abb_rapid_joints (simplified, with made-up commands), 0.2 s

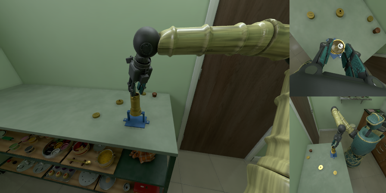R joints 152 48 65 125 111 74 61, 572 -130 222, 46 8 -88, 18 -98 0, 36. Torso joints 394. Base. Head -19 28. Camera 137 -30 420, 84 -28 -47, -32 -95 0
MoveAbsJ [151.6,47.7,65.0,125.4,110.9,74.2,61.3], v10, fine, tool0;
g_MoveTo 36.2;
Set_torso [393.7];
Set_base [0.0,0.0,0.0];
Set_head [-18.7,28.0];

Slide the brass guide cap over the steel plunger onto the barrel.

MoveAbsJ [152.3,47.8,65.4,125.1,111.8,74.9,61.0], v20, fine, tool0;
Set_head [-18.6,28.0];
